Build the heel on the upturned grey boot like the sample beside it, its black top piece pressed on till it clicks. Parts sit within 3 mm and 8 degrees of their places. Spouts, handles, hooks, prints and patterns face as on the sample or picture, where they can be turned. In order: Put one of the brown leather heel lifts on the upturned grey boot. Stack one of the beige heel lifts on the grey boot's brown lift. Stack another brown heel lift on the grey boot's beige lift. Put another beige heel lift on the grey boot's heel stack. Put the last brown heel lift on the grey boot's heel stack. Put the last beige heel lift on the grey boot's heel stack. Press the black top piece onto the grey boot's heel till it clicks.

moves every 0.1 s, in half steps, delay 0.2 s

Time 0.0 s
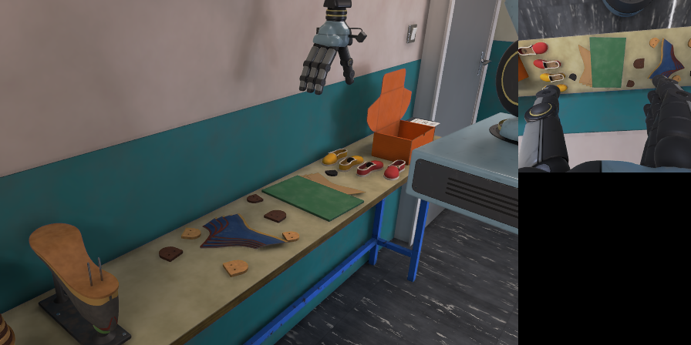C523 R552567589499600500426499433152t500408676i530590678m500590678r470590678e603432509

hold
R500504500
R500516500e500516500
R500532500e500534500
R500546500e500546500
R500554500e500548504
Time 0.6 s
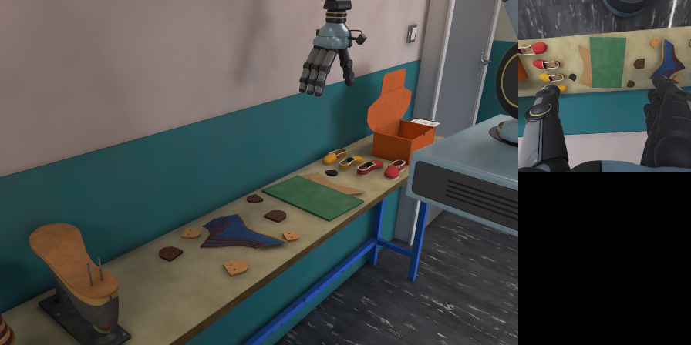C523 R552570589499600500426499433152t500408676i530590678m500590678r470590678e602433509

R500552500e498546504
R500544500e500542500
R500540500e500542500
R500540498e500542498
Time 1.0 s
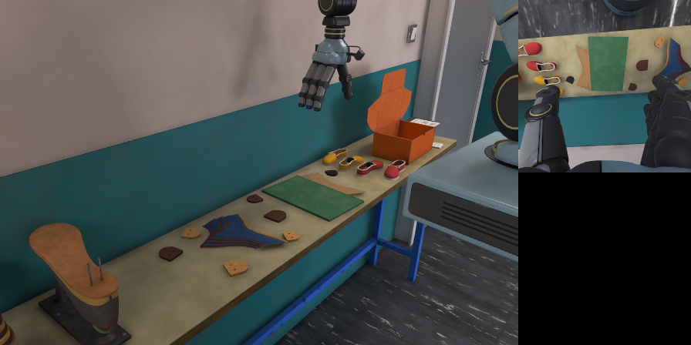C523 R552580589499600500426499433152t500408676i530590678m500590678r470590678e602443510

R500542500e500542498
R500540500e500542498
R500530500e503538494
hold
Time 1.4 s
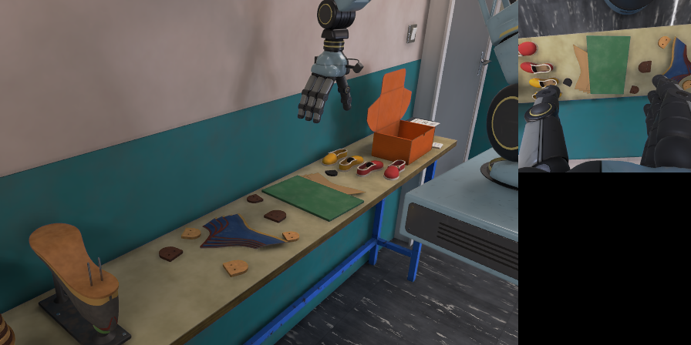C523 R551589589499600500426499433152t500408676i530590678m500590678r470590678e602452510

hold
hold
hold
R500502500
